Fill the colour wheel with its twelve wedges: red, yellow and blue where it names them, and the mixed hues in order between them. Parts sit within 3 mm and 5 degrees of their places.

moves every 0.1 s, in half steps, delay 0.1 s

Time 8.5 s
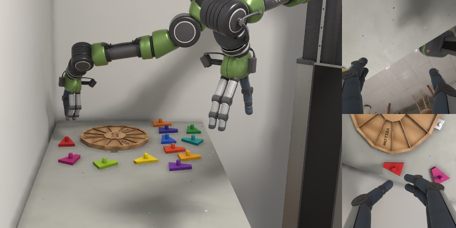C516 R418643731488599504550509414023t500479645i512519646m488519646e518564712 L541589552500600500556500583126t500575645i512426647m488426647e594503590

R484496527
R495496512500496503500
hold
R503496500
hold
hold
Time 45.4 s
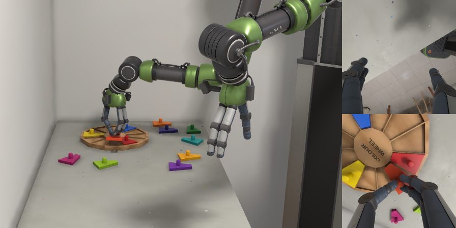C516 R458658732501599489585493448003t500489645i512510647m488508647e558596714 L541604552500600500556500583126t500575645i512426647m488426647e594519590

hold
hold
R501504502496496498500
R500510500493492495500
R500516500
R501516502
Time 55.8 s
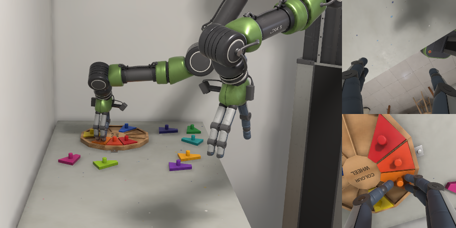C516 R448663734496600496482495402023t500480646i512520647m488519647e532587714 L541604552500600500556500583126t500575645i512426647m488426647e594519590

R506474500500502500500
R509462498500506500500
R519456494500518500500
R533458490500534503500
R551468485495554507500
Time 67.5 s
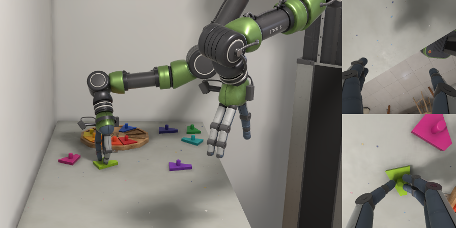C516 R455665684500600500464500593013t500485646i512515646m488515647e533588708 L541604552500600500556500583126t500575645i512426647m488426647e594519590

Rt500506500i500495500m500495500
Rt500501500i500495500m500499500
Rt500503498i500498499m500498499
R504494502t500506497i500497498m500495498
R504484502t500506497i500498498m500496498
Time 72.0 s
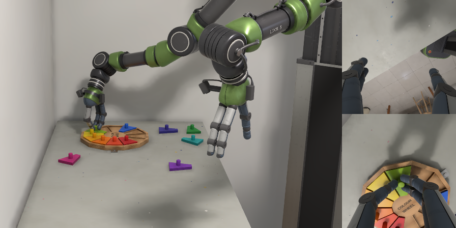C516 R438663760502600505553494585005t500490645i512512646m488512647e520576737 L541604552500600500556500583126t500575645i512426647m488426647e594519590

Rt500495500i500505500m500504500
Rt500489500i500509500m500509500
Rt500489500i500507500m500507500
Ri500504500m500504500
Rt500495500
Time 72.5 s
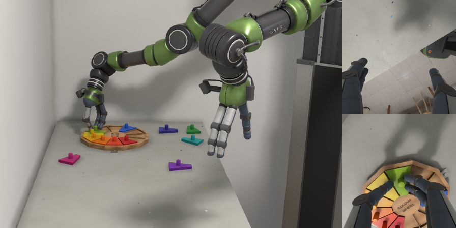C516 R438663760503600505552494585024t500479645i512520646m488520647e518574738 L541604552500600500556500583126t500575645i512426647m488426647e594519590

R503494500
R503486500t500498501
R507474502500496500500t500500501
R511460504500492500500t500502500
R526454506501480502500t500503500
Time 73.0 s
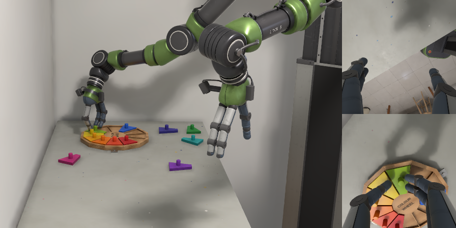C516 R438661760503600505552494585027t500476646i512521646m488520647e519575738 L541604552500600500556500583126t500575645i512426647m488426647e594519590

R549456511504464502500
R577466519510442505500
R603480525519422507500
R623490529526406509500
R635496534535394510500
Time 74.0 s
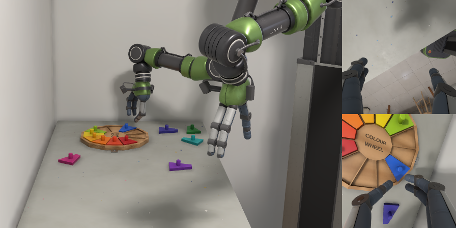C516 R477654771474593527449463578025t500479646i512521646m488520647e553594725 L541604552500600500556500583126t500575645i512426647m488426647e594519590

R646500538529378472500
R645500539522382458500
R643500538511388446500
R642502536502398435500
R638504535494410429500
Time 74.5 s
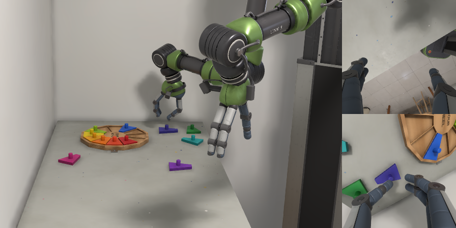C516 R505654778475595518404473508025t500479646i512521646m488520647e569597715 L541604552500600500556500583126t500575645i512426647m488426647e594519590

R627508531488422431500
R607516527488434439500
R582520522489448457500
R554522514495464473500
R532516509498478486500
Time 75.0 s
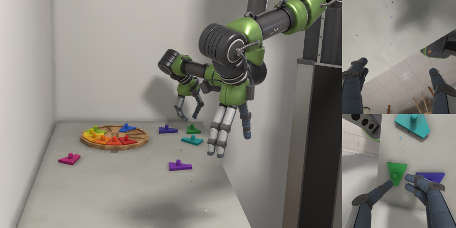C516 R528657783509599506409511461025t500479646i512521646m488520647e570597714 L541604552500600500556500583126t500575645i512426647m488426647e594519590

hold
R507504502
hold
hold
hold
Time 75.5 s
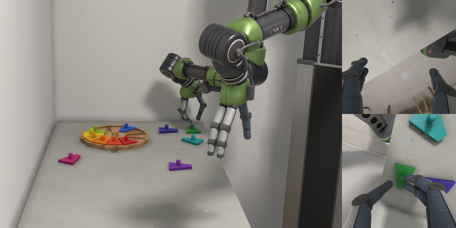C516 R531659783513599507412515454025t500479646i512521646m488520647e571597714 L541604552500600500556500583126t500575645i512426647m488426647e594519590

hold
hold
hold
R503500503
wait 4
R502508499
R502516499
R500528497
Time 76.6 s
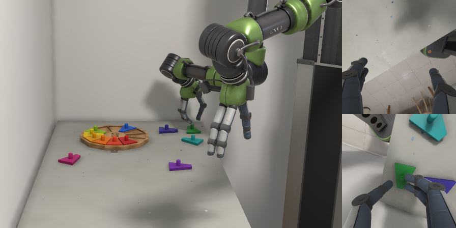C516 R531659784513599507412515454025t500479646i512521646m488520647e571597714 L541604552500600500556500583126t500575645i512426647m488426647e594519590

R502532499t500505500i500496500m500495500
R502530499m500494500
R503522500t500505500i500495500
Rt500505500i500495500m500494500
Rt500505500i500495500m500494500
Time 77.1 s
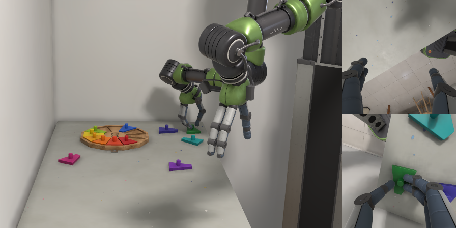C516 R531665783513599507412515454016t500483646i512517646m488515647e570597714 L541604552500600500556500583126t500575645i512426647m488426647e594519590

R503502500t500505500i500495500m500494500
Rt500505500i500495500m500494500
Rt500503500i500495500m500494499
Rt500502499i500499500m500498499
R503494500t500506497i500497498m500497498
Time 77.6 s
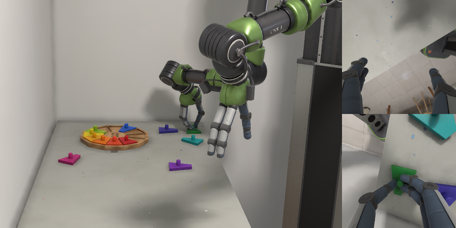C516 R531666783513599507412515454005t500488646i512511647m488508647e570597714 L541604552500600500556500583126t500575645i512426647m488426647e594519590

R503484500m500497498
R500470500498502501500t500507497i500495498m500495498
R494454500500506503500t500506498
R483442499502516509500
R465434496507530520500i500494498m500497499
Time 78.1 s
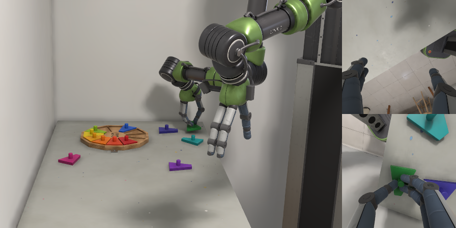C516 R530661783512599506411514456002t500490645i512512647m488507646e571597714 L541604552500600500556500583126t500575645i512426647m488426647e594519590

R442436494510544539500
R420446490513554558500
R402456487514568572500
R391466483510582579500
R384474481500596577500
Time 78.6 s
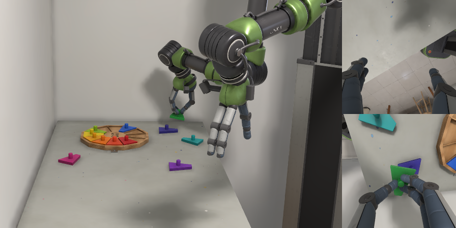C516 R515650782483597515402485488002t500490645i512512647m488507646e571597714 L541604552500600500556500583126t500575645i512426647m488426647e594519590

R380482480486604570500
R375488478473612558500
R374496476461616544500
R374502476451618529500
R376508475442616515500
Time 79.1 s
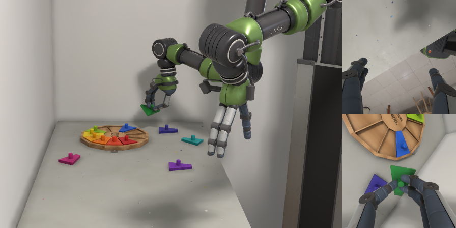C516 R489647778461587529434452558002t500490645i512512647m488507646e567597717 L541604552500600500556500583126t500575645i512426647m488426647e594519590

R376512475437614507500
R376514475435612498500
R377516477434612494500i500493497
R378516478435612492500
R387516482441606493500
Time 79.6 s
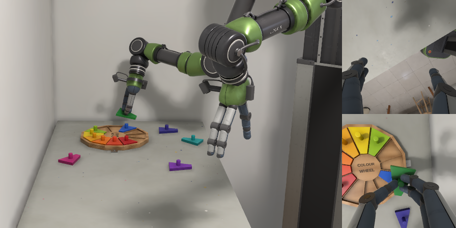C516 R464650773478596515502485599002t500490645i512512647m488507646e549592730 L541604552500600500556500583126t500575645i512426647m488426647e594519590

R399518484451598492500
R420522487465580496500
R443528491480558499500
R465528496490536501500
R483526499
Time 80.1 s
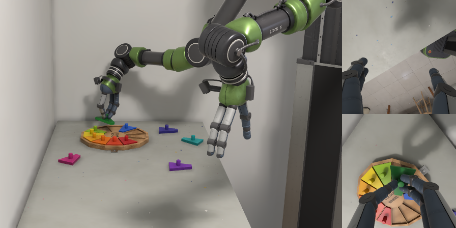C516 R447655770486599498557510582002t500490645i512512646m488507646e535585738 L541604552500600500556500583126t500575645i512426647m488426647e594519590

R494518500500508503500
Rt500503499i500495498m500499500
hold
hold
Rt500503499i500494498
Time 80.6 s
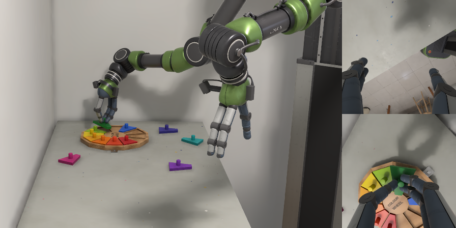C516 R445658770485599498561511579002t500490645i512512646m488508647e534584738 L541604552500600500556500583126t500575645i512426647m488426647e594519590

hold
R503498500502502499500
R500504497508508491500
R500510494514514485500
R500514494514512485500
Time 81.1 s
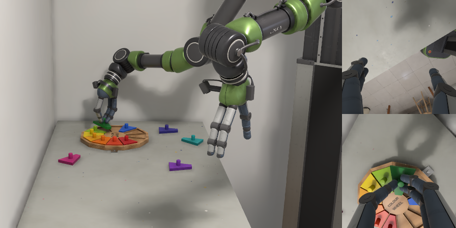C516 R445659770487599500563508577002t500490645i512512647m488508647e534585738 L541604552500600500556500583126t500575645i512426647m488426647e594519590

R502516496
R505514496502504496500
R505510496497502497500
R504508499492500494500
R501506502488500492500t500502499i500496498
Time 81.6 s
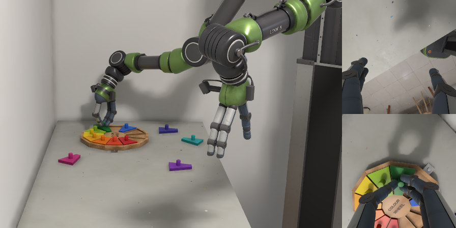C516 R445662769493600505567501574002t500490645i512512647m488507647e533584736 L541604552500600500556500583126t500575645i512426647m488426647e594519590

R501506504487500490500t500501500i500499500m500499500
R500504506488500492500t500499500i500501500m500501500
Rt500498500i500502500m500503500
Rt500496500i500503500m500504500
Rt500496500i500504500m500505500
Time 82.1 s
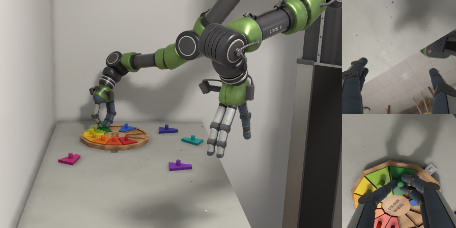C516 R445663769499600498567503574005t500489646i512513647m488508647e527580741 L541604552500600500556500583126t500575645i512426647m488426647e594519590

Rt500491500i500510500m500513500
Rt500493500i500511500m500511500
Ri500507500m500507500
Ri500502500
R503494500
R503486500
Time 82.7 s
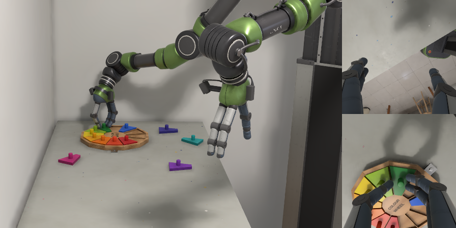C516 R445663769499600497567503575025t500480646i512523646m488520647e527579741 L541604552500600500556500583126t500575645i512426647m488426647e594519590

R507472499i500499500
R513460497500504500500i500497500
R532454494500510500500
R556458489503518500500i500498500
R589466481504528499500
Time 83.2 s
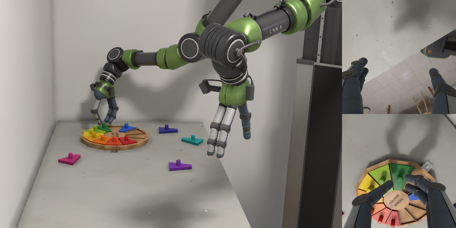C516 R446659769499600497567503574024t500479646i512521646m488520647e530582739 L541604552500600500556500583126t500575645i512426647m488426647e594519590

R621478475507540499500
R647488469509548498500
R661496467509554498500
R667498464510556497500
R669500463509558495500
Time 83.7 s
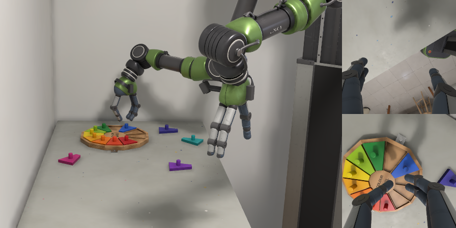C516 R469654764499600502585499553024t500479646i512520646m488520647e556595724 L541604552500600500556500583126t500575645i512426647m488426647e594519590

R670500465509558495500
R670500465509558495500
R667500464508556493500
R664502464509556492500
R650510469508550493500
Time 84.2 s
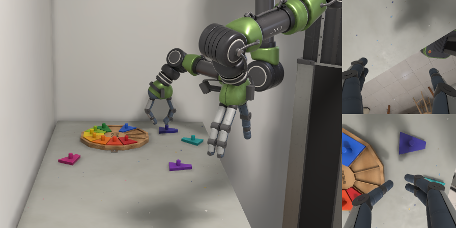C516 R503654756504600507599495516024t500479646i512520646m488520647e586596702 L541604552500600500556500583126t500575645i512426647m488426647e594519590

R630518473506544492500
R597522480503532495500
R565522486503522495500
R537518494
hold
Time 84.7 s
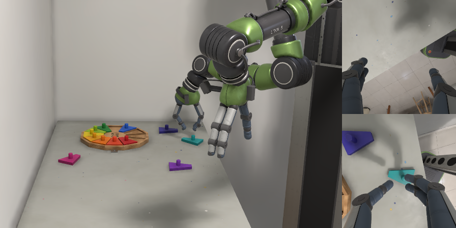C516 R527657751511599509599491487024t500479646i512520646m488520647e601590686 L541604552500600500556500583126t500575645i512426647m488426647e594519590

R507504502500502500500
hold
hold
hold
R502510499
R503518497
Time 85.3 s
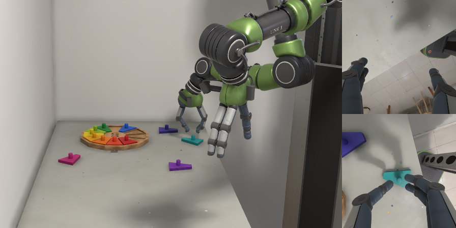C516 R529659750512599509598490484024t500479646i512520646m488520647e602589684 L541604552500600500556500583126t500575645i512426647m488426647e594519590

R503530497
R503534500t500504500i500496500m500495500
R501532502t500505500i500495500
R501524502t500505500m500495500
Rt500505500i500495500m500495500
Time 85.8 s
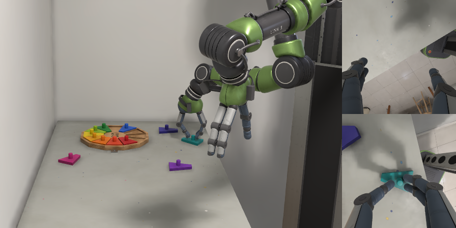C516 R529665750512599509598490484017t500483646i512517646m488517647e602589685 L541604552500600500556500583126t500575645i512426647m488426647e594519590

Rt500505500i500495500m500495500
R503502500t500505500i500495500m500495500
Rt500505500i500495500m500494500
Rt500505500i500495500m500494500
Rt500502499i500499499m500498499
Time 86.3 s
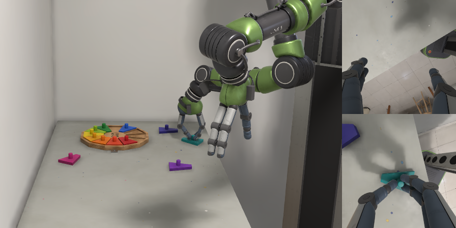C516 R529666750511599509598490484005t500489646i512511647m488511647e601589685 L541604552500600500556500583126t500575645i512426647m488426647e594519590

R503498500t500505498i500497498m500497498
R503488500t500505497m500496497
R500472503500498500500t500506498i500495499m500495498
R494454505500494500500i500495499
R478444508500480500500
R458442515500464497500
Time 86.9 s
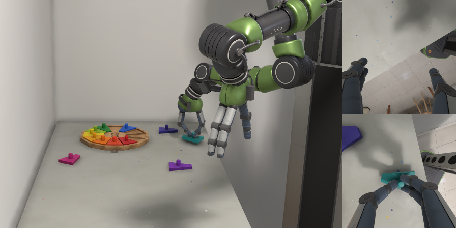C516 R529662750511599509598490485003t500490645i512510647m488510647e602589685 L541604552500600500556500583126t500575645i512426647m488426647e594519590

R430450523499440496500
R405466531499420496500
R384480537499402496500
R371490540500392494500
R365494542500386494500
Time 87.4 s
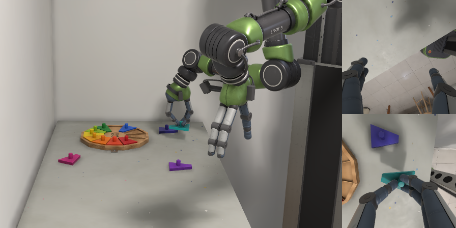C516 R515654755509599514596487526003t500490645i512510647m488510647e592594696 L541604552500600500556500583126t500575645i512426647m488426647e594519590

R363496544500384494500
R363496544502384496500
R365496542502384496500
R365496542503386497500
R366496541503386497500
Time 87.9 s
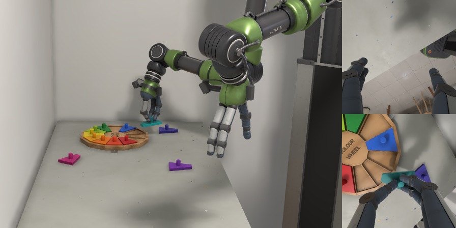C516 R487654764500598519548483586003t500490645i512510647m488510647e565597718 L541604552500600500556500583126t500575645i512426647m488426647e594519590

R374498540504392499500
R387502534504402499500
R411510529503422500500
R438518519503444500500
R465522512501466502500
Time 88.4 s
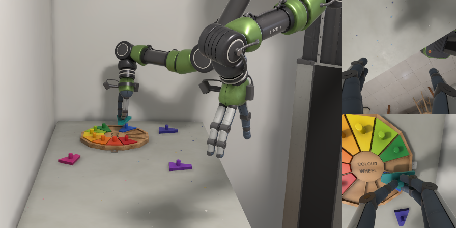C516 R461654771489598518479480596003t500490645i512510647m488510647e538587734 L541604552500600500556500583126t500575645i512426647m488426647e594519590

R484522506
R496516501
R501510502
hold
hold
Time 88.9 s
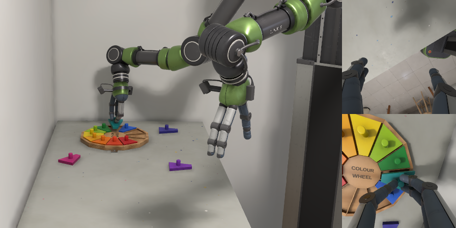C516 R457659773486598516465480591003t500490645i512510647m488510647e532584737 L541604552500600500556500583126t500575645i512426647m488426647e594519590

hold
R502508499502500499500
R500516497500500497500
R500518494499500496500
R502514496496500498500
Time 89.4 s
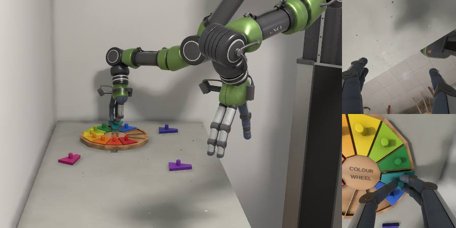C516 R456661773486598517465480591003t500490645i512510647m488510647e531583737 L541604552500600500556500583126t500575645i512426647m488426647e594519590

R503510497490500498500
R503508503486500499500
R502506506483500499500t500501499i500499499m500499499
R502502506484500500500t500494500i500505500m500505500
R503502503489500499500t500489500i500509500m500509500
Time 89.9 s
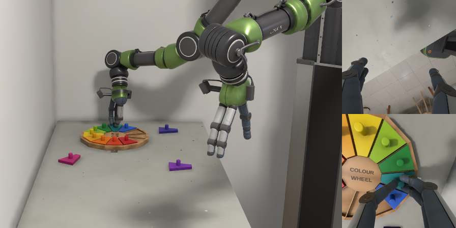C516 R456663772488599509464487592004t500490645i512511647m488511647e528580740 L541604552500600500556500583126t500575645i512426647m488426647e594519590

Rt500489500i500510500m500510500
Rt500491500i500507500m500507500
R504498499t500493501i500503500m500503500
Rt500495501
Rt500496501
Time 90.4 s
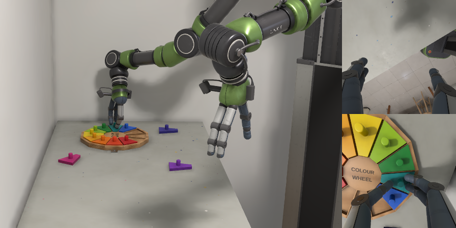C516 R456663773488599505464491593024t500479645i512520647m488520647e526578742 L541604552500600500556500583126t500575645i512426647m488426647e594519590

hold
R503496500
R503488500t500498501
R504476502500498500500t500499501
R507462502501494502500t500501500
R518458503504484505500t500503500
R532462507511472509500
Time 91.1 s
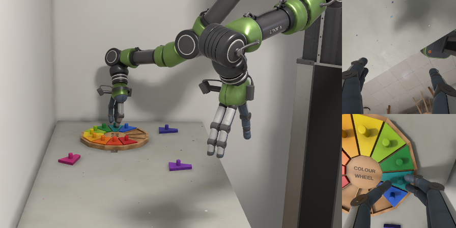C516 R456660773488599505463491593027t500476646i512520647m488520647e527579741 L541604552500600500556500583126t500575645i512426647m488426647e594519590

R549472511520456517500
R565484518531440524500
R579492519536422524500
R592494518540406519500
R599494517538394504500
